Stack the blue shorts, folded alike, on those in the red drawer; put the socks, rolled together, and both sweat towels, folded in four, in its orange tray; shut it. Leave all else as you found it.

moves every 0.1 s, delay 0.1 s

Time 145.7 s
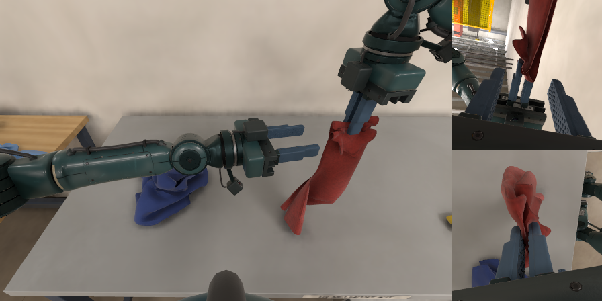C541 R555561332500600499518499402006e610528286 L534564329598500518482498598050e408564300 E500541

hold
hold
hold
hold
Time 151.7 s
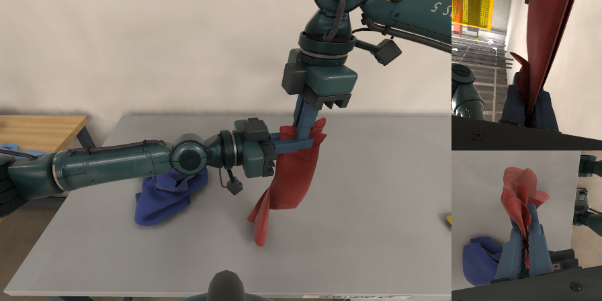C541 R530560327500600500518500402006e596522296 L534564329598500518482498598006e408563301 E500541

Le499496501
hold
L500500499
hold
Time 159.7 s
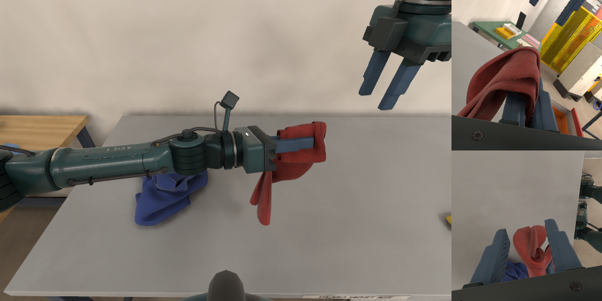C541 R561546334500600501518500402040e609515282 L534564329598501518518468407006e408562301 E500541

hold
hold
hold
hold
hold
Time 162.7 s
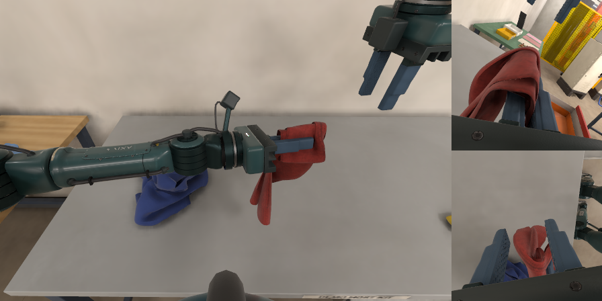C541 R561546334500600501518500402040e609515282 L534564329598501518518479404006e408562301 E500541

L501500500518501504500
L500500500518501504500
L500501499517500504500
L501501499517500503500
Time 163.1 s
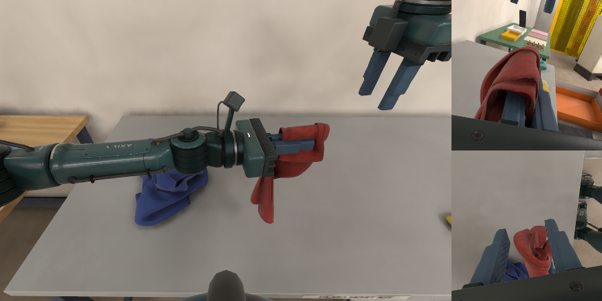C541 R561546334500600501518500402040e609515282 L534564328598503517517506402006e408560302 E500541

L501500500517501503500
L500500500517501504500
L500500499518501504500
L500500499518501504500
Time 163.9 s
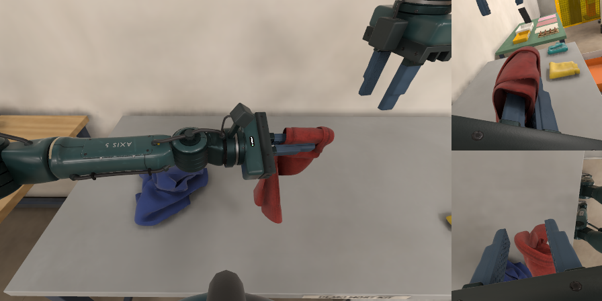C541 R561547334500600501518500402040e609515282 L535565328599505516510557418006e408557302 E500541

L500500499517501504500
L501501499517502504500
L500501500518502504500
L500501500518501503500
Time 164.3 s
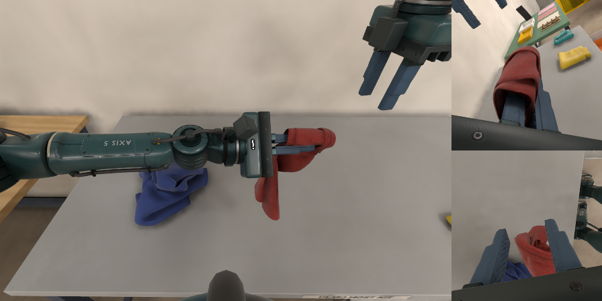C541 R561546334500600501518500402040e609515282 L535565328598508515504577436006e408554303 E500541

L500501500517501503500
L500501500517502504500
L500500500517502504500
L500500500517502503500
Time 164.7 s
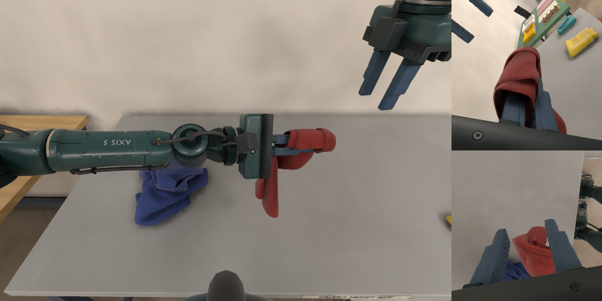C541 R561546334500600501518500402040e609515282 L535565328598509515498591458006e408552303 E500541

L500501500518502503500
L500501500518501503500
L500501500517501504500
L500500500517502504500
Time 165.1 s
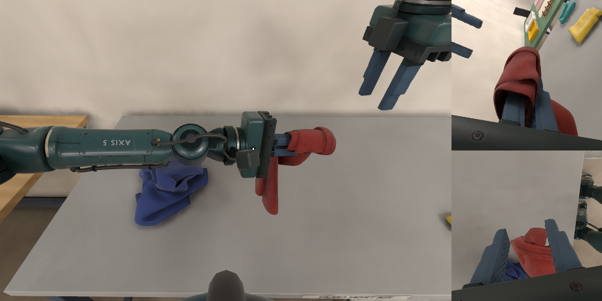C541 R561546334500600501518500402040e609515282 L535565328598511516492598483006e409550304 E500541

L500500500518503503500
L500501500517502503500
L499501501517502504500
L500501500518502504500
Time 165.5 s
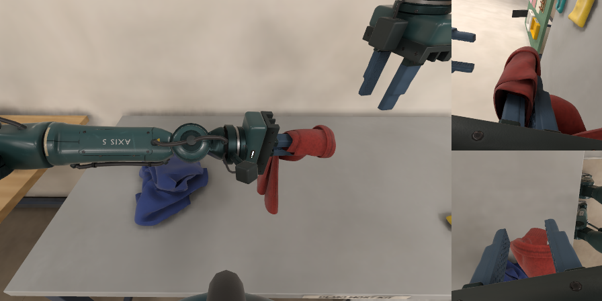C541 R561546334500600501518500402040e609515282 L535566328598513515486598510006e409549304 E500541

L500501501517502503500
L500500500517502503500
L499501500517502504500
L499501500517503504500
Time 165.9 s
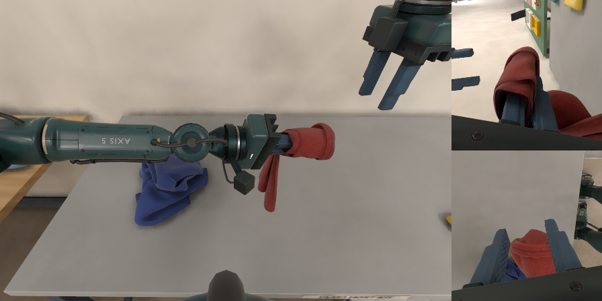C541 R561546334500600501518500402040e609515282 L534566328598514515481591536006e409546304 E500541

L500500501517503503500
L499501501517503503500
L499500501518503503500
L499500501518502504500
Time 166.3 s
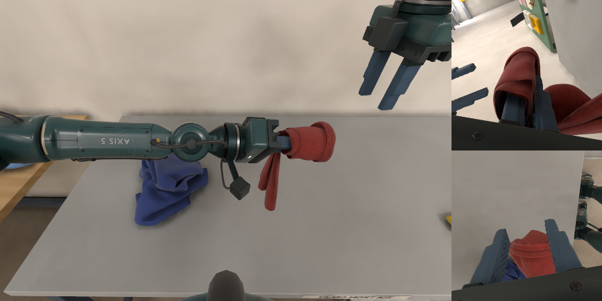C541 R561546334500600501518500402040e609515282 L534566328598515515479578559006e409547304 E500541

L500501501517502504500
L500500500517503503500
L499501501516503503500
L499501501510502502500
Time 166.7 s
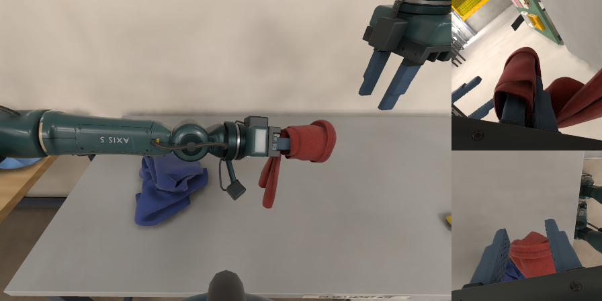C541 R561546334500600501518500402040e609515282 L534566329597517515478559578006e409544304 E500541

hold
L500500500
hold
hold
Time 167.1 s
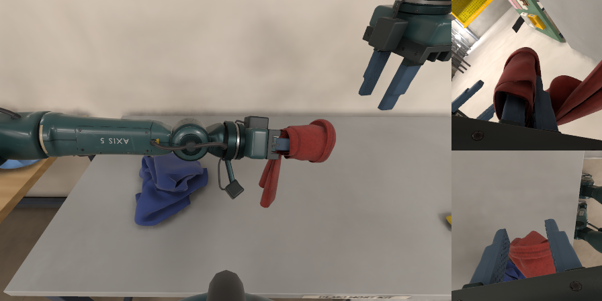C541 R561546334500600501518500402040e609515282 L534566329597517515478557579006e409545304 E500541

hold
L500500500508501501500
L500500500515502503500
L501500500517503503500e504481501
L500500500517503503500e505482501
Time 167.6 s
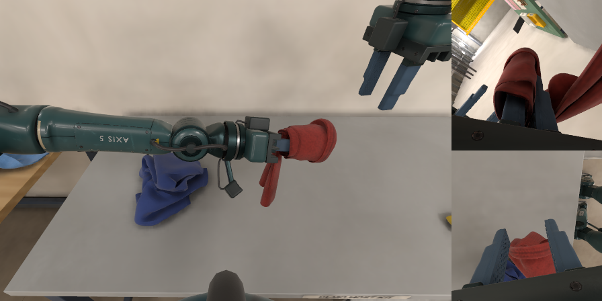C541 R561547334500600501518501402040e609515282 L534567329597518515478541588006e410540305 E500541

L500501500518503503500e504485501
L500501500518503503500e503489501
L500500500517503503500e502490500
L500500500517503503500e502490500
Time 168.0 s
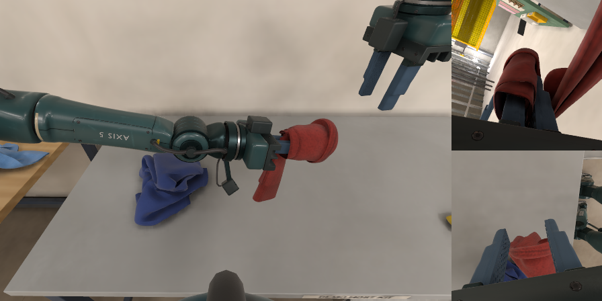C541 R561546334500600501518500402040e609515282 L534566329597518516481515597006e411534305 E500541

L500501500517504503500e502492500
L500500500517504503500
L500500500517503502500
L500500500517503502500
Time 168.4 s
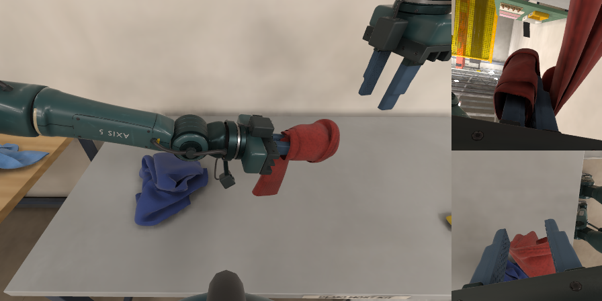C541 R561547334500600501518501402040e609515282 L534567329597519515486489598006e412532305 E500541

L500500500517503503500
L500501500517504503500
L500500500517504503500e504492500
L500500501517503503500
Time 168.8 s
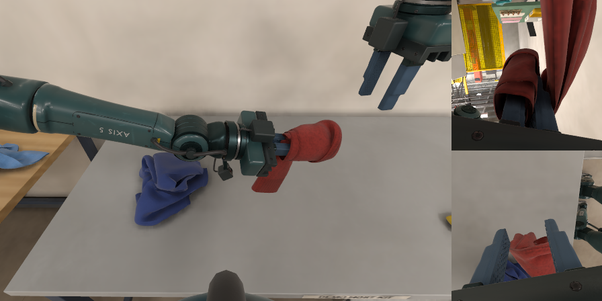C541 R561547334500600501518500402040e609515282 L534567329597519515493464593006e413529305 E500541

L500500500517503503500
L500500500517504503500
L500500500517504502500e504494500
L500500500517503502500
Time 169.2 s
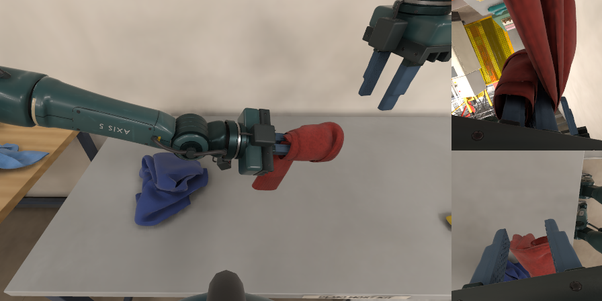C541 R561547334500600501518500402040e609515282 L534567329597520515500441580006e415526305 E500541

L500500500517503503500
L500500500517504503500
L500500500517504503500
L500500500517504503500e500500500
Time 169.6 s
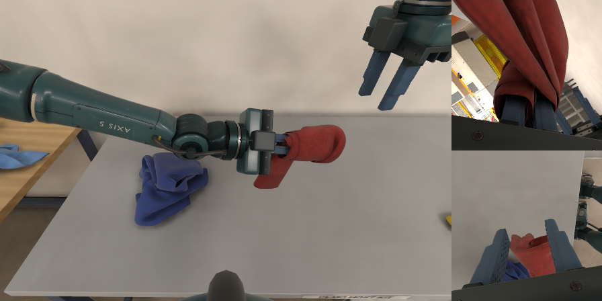C541 R561547334500600501518500402040e609515282 L534567329597521515508420560006e416524305 E500541

L500500500517504502500
L500500500517504502500
L500501500517503503500
L500500500517503503500e503493499
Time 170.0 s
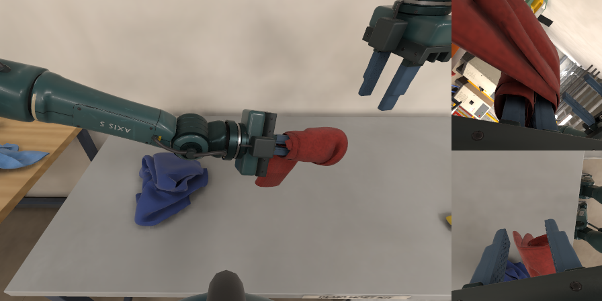C541 R561547334500600501518500402040e609515282 L534567329597521515513409540006e416524305 E500541

L500500500517504503500
L500500500517504503500
L500500500517504503500
L500500499517504503500
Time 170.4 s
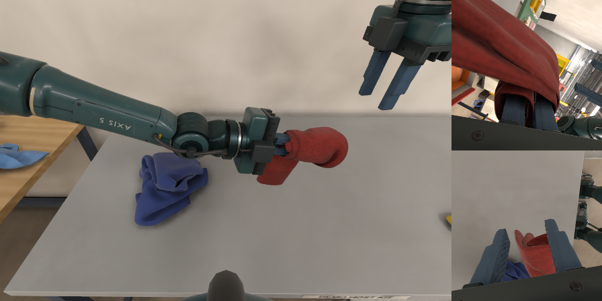C541 R561546334500600501518500402040e609515282 L534567329596522515519403514006e417521305 E500541

L500500500517504502500
L500501500517504502500
L500501500517504503500
L500500500515504503500
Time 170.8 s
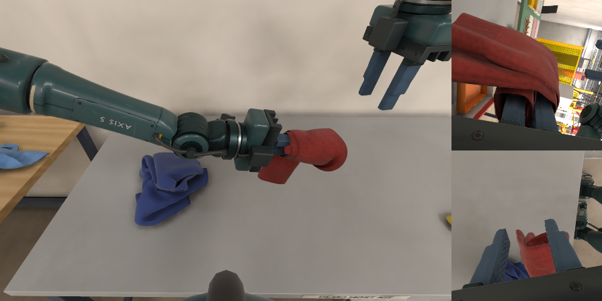C541 R561546334500600501518500402040e609515282 L534567329596522515524404487006e418520304 E500541

L500500500509503502500e503494499
hold
L500500500501500500500
hold
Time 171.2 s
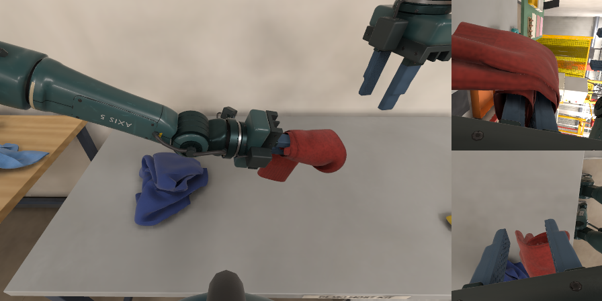C541 R561546334500600501518500402040e609515282 L534567329596522514525405479006e419518304 E500541

hold
hold
hold
hold
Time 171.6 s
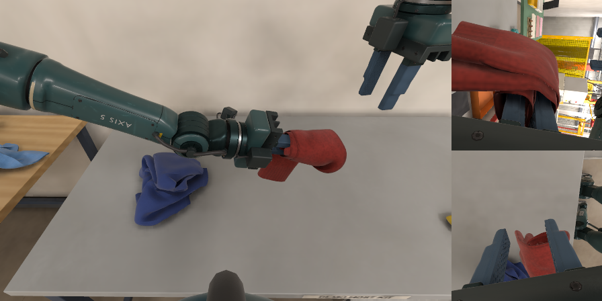C541 R561546334500600501518500402040e609515282 L534567329596522514525405479006e419518304 E500541

hold
L500499500e492510501
Le488524503
Le485528502
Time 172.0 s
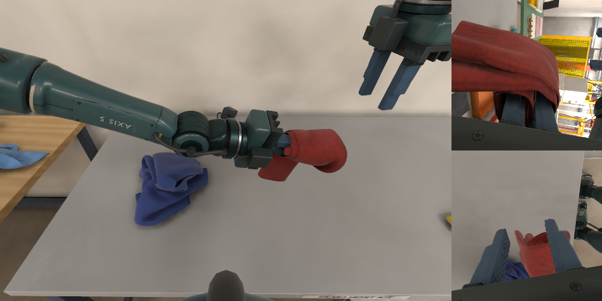C541 R561547334500600501518501402040e609515282 L534567329596522514525405479006e416523305 E500541

Le486529501
L500499499e490530501
L500499500503501500500e493522499
L500500500509502501500
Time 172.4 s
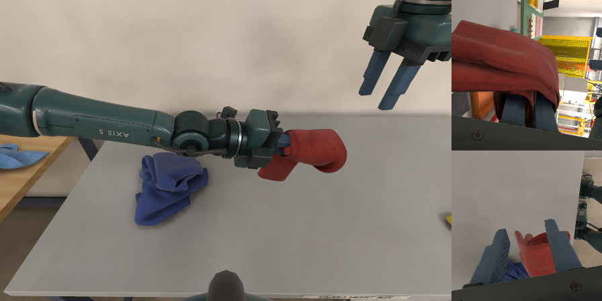C541 R561546334500600501518501402040e609515282 L534567329596523514525406478006e411535305 E500541

L500500500515503501500
L500500500517504502500
L500500500517504502500
L501499500517504502500
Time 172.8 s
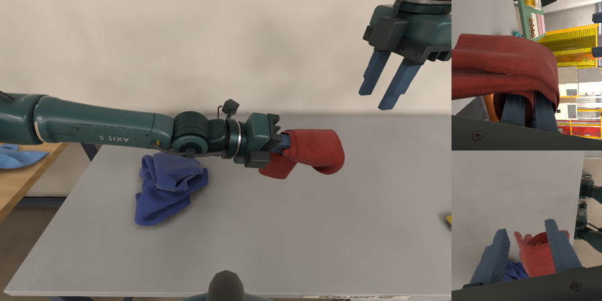C541 R561546334500600501518500402040e609515282 L534567329596522514526415455006e411537305 E500541

L500500500517504502500
L500500500517504502500
L500500500517504502500
L500500500517504502500
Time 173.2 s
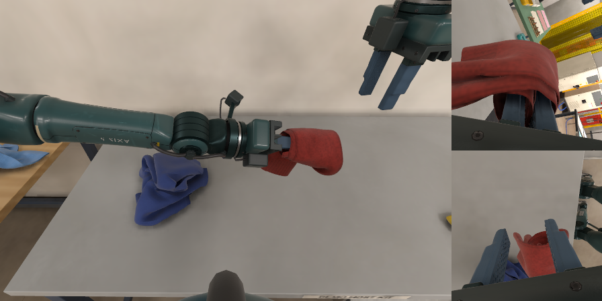C541 R561546334500600501518501402040e609515282 L534567329597522514526431433006e411537305 E500541

L500500500517504502500
L500500500516504503500
L500500500517504503500
L500499500517504502500
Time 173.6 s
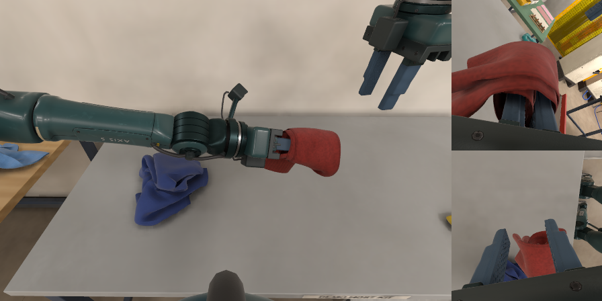C541 R561546334500600501518501402040e609515282 L534567329596522514523451416006e411536305 E500541

L500499500517503502500
L500500500517503502500
L500501500516504502500
L500499500517504502500
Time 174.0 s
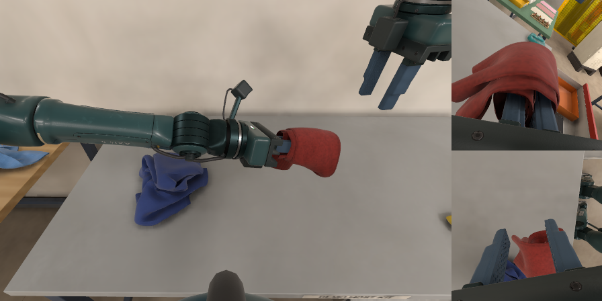C541 R561546334500600501518500402040e609515282 L534567329596522514520475405006e410538305 E500541

L500499500517504502500
L500500500516504502500
L500500500517504502500
L500501500517504502500
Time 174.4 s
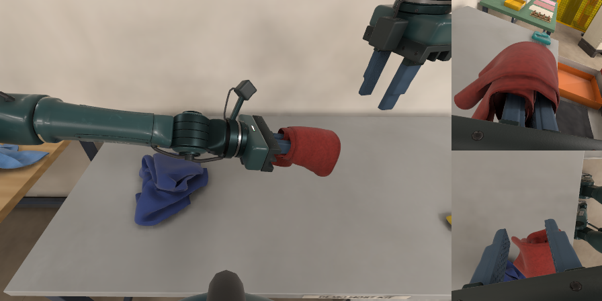C541 R561546334500600501518500402040e609515282 L534567329597522514514501401006e410538305 E500541

L500500500517504502500
L500500500517504503500
L500500500517504503500
L500500500517504502500
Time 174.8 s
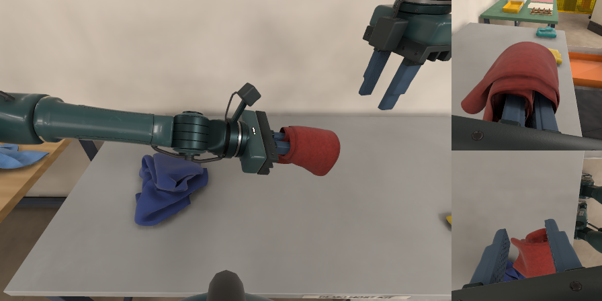C541 R561546334500600501518501402040e609515282 L534567329596522514508526404006e411537305 E500541

L500500500517503502500
L500500500516503502500
L500500500516504502500
L500499501517504502500
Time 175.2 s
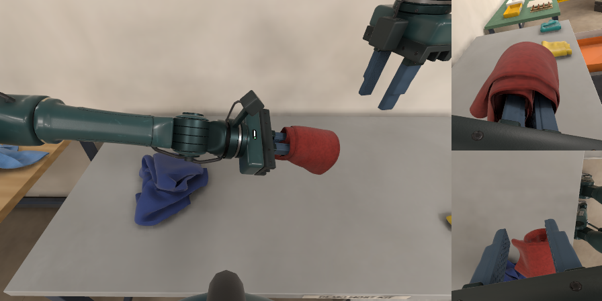C541 R561546334500600501518501402040e609515282 L534567329596522514501550413006e410538305 E500541

L500499500517504502500
L500500500517504502500
L500500500517504502500
L500500500517504502500
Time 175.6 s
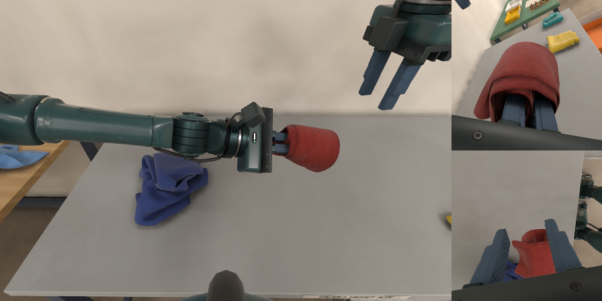C541 R561546334500600501518500402040e609515282 L534567329597522514494570429006e410538305 E500541

L500500500517504502500
L500500500517504502500
L500500500514503502500
hold
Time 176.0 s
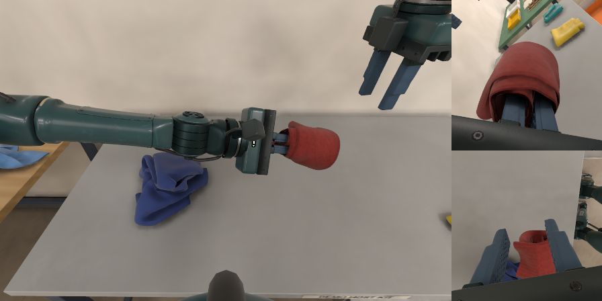C541 R561546334500600501518500402040e609515282 L534567329597522514488585449006e410538305 E500541

L500500500502500500500
L500500500501500500500
hold
hold
hold
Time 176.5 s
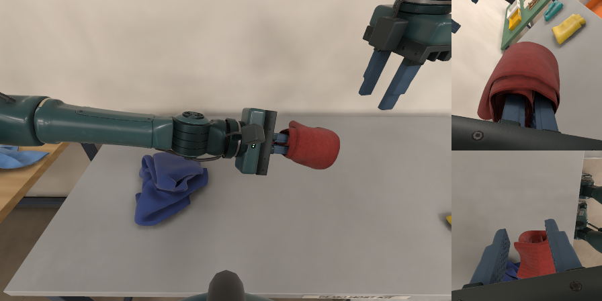C541 R561546334500600501518500402040e609515282 L534567329597522514488586450006e410538305 E500541

hold
R492502498499501506540
R485504496498501512540
R483506495497501514540
R483506495497502513540
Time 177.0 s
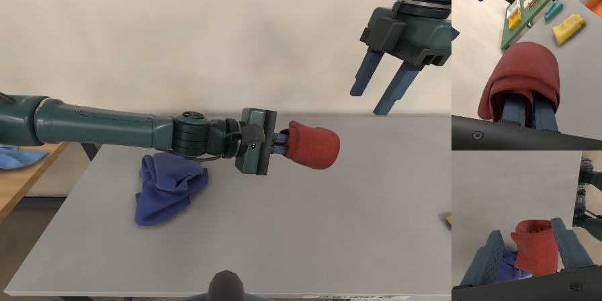C541 R555548333486599498517500401063e611517281 L534567329597522514488586450006e410538305 E500541

R483507495497502513540
R483508496498501513533
R485510497499501509500
R487512497499501505500
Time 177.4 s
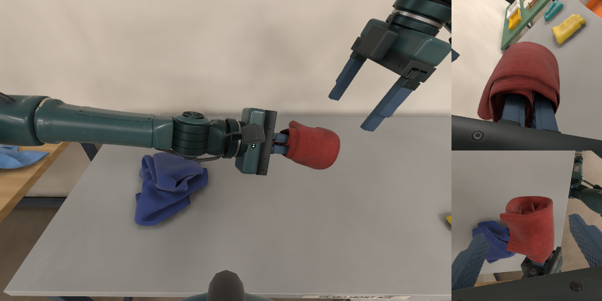C541 R548552331469595495515500401099e613522280 L534567329597522514488586450006e410538305 E500541

R487513498
R488515498
R489517498
R490517499
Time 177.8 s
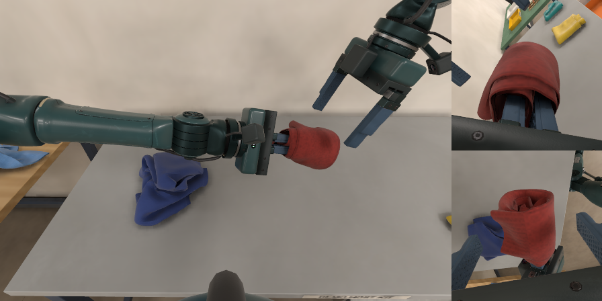C541 R543558330468594495514500401105e613524282 L534567329597522514488586450006e410538305 E500541

R494511499
R498503500
hold
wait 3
R499502500
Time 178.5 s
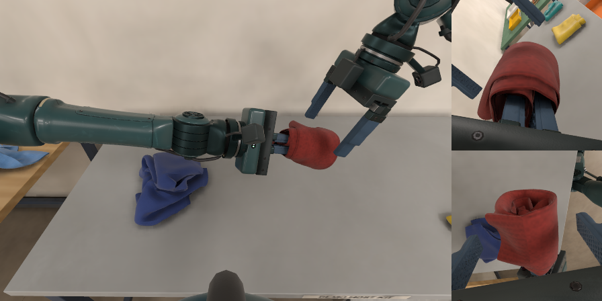C541 R541561330468594495514500401105e612525283 L534567329597522514488586450006e410538305 E500541

R499504500e500497499
R498505499
R498505499
R498505500
